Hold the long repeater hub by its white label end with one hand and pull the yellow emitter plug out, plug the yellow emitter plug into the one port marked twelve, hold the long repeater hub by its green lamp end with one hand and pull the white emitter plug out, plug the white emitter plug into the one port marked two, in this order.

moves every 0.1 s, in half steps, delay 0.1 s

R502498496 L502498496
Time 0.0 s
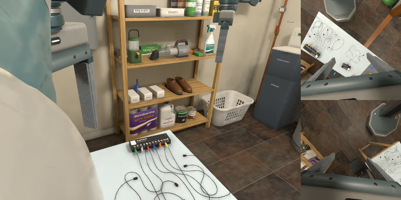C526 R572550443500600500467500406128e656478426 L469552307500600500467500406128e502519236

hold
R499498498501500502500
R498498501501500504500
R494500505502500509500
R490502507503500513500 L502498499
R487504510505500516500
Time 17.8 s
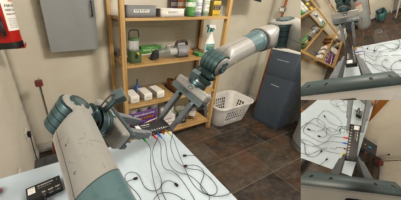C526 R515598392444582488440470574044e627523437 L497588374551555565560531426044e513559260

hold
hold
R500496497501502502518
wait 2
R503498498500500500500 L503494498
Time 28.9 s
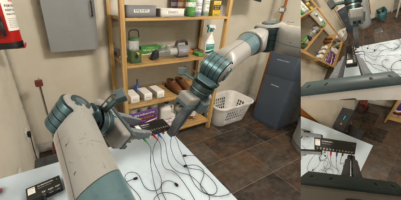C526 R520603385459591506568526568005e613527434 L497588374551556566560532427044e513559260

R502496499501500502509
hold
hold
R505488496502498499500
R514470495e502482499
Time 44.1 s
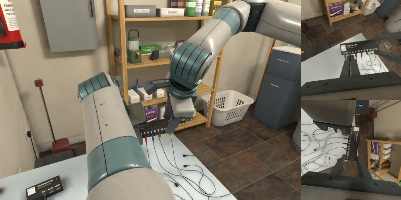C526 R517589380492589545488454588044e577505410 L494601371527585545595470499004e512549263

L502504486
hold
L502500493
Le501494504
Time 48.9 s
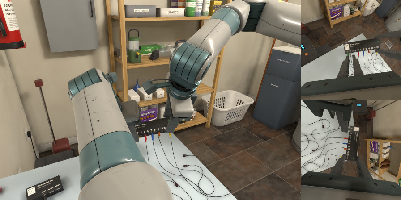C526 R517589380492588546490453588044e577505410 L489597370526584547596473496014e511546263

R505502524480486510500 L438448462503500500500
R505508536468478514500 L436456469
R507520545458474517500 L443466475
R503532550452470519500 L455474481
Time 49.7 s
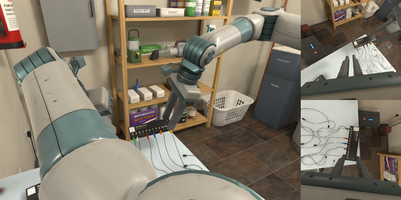C526 R518597392473596507474485595044e607517431 L473585362526583549596473495014e510537263

R501578517479492509500
R500564507489496506500 L501498494
R501546502
R500528500
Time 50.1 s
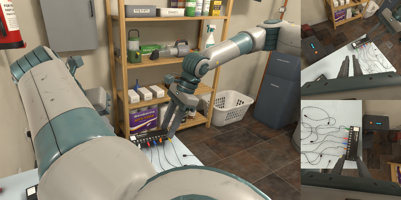C526 R518612396468594490467499594044e615527435 L472585362526583549596473495014e510537264

R502516499
R500508497
R503504498
hold
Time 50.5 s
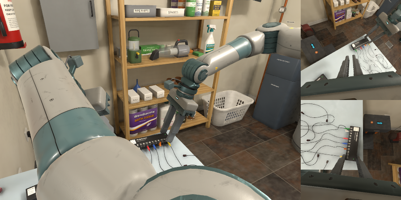C526 R518615396468594490467499594044e615528435 L472585362525583549596473495014e510537264

hold
R500500497500500500532
L503498498
hold
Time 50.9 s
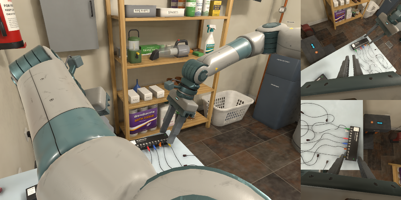C526 R518615396468594490467499594071e615529435 L472585362525584549596473495014e510537264

hold
R503494498
R504480499
R504462499
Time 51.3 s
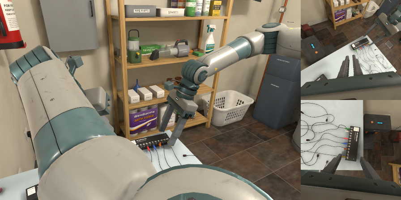C526 R518615396468594490467499594076e616528435 L472585362525583549596473495014e510537264

R502440496498500501500
R494428492
R464440479496500505500
R433466465496498508500e443490481
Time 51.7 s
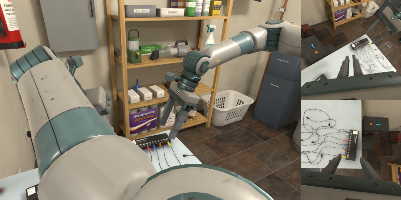C526 R517606396467594489467499594076e617526435 L472585362525584549596473495014e510537264

R416488459497498510500e428496475
R417498460497500510500
R435502467499500508500
R451500475498500507500
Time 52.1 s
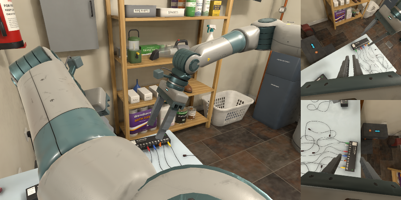C526 R503604390462592487467500594076e606525431 L472585362526583549596473495014e510537264

R468498481
R479498486498500504500
hold
hold
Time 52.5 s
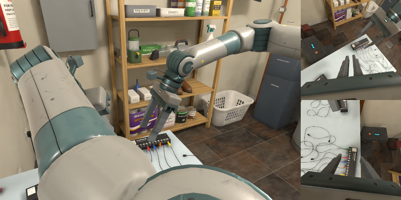C526 R499605388461591486467500594076e603525430 L472584362525584549596473495014e510537264

hold
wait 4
R495512496
R489526496
R481544492
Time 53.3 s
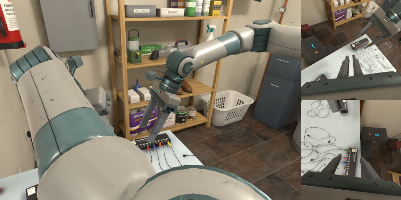C526 R498606387460591486467500594076e601527429 L472585362525584549596473495014e510537264

R477552490
R478550491
R483542491
R487530493
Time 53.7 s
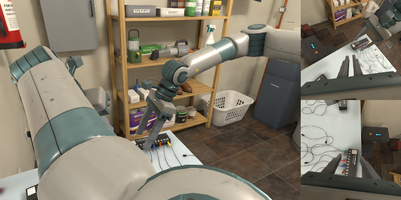C526 R494614386461591486467500594076e597531427 L472585362525583549596473495014e510537264

R492518493
R498510497
hold
hold
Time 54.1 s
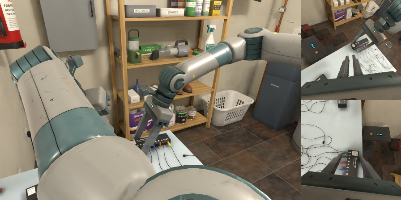C526 R493617386460591486467500594076e596533427 L472585362525584549596473495014e510537264

hold
R500496497
hold
R500496497501500502477
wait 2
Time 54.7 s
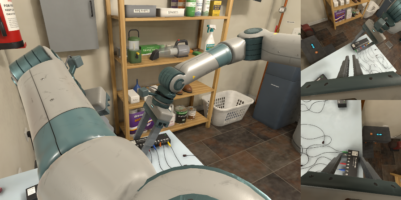C526 R493617386460590486467500594060e596532427 L472585362525583549596473495014e510537264

hold
hold
hold
R502498496500502500507
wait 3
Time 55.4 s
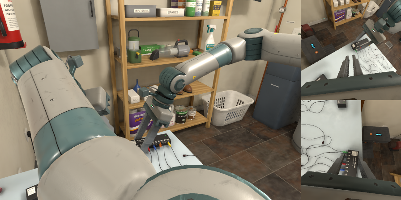C526 R493617386460590486467500595056e596532427 L472585362525584549596473495014e510537264

hold
hold
hold
R502498499500500500520
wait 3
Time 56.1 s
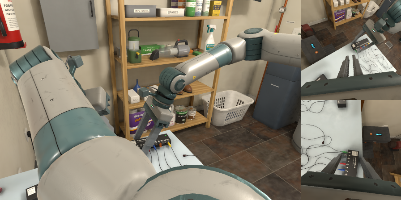C526 R493618386460590486467500594076e596533427 L472585362525583549596473495014e510537264

R504488499
R511474502
R520452503e514474509
R529430505
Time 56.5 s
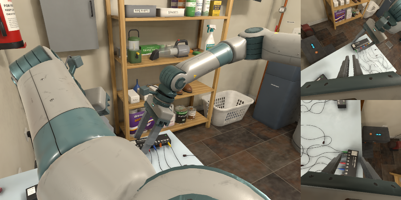C526 R494614386460590486467500595076e598531427 L472585362526583549596473495014e510537264

R533412507
R530396507
R526396508
R521404504
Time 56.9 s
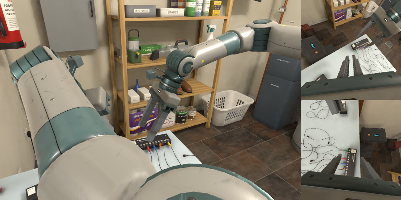C526 R498602388459590486467500595076e602525430 L472585362525583549596473495014e510537264

R516422501
R512442499
R507464500e502482499
R504478499
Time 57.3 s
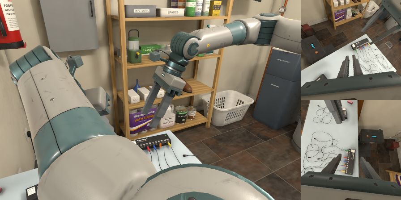C526 R501589388459590486467500594076e606519431 L472585362525583549596473495014e510537264

hold
hold
hold
hold
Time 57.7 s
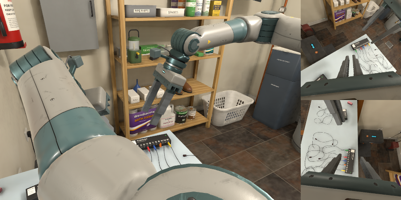C526 R501588389460590486467500594076e606518431 L472585362525583549596473495014e510537264

hold
hold
hold
hold
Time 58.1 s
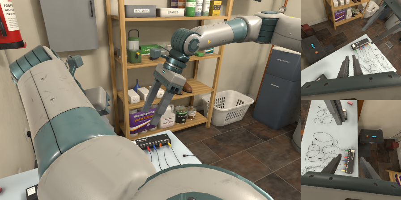C526 R501588389460590486467500595076e606518431 L472585362525584549596473495014e510537264

hold
hold
hold
hold
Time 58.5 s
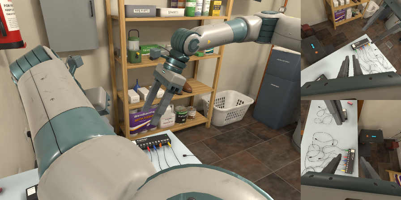C526 R501588389460590486467500594076e606518431 L472585362525583549596473495014e510537264

done
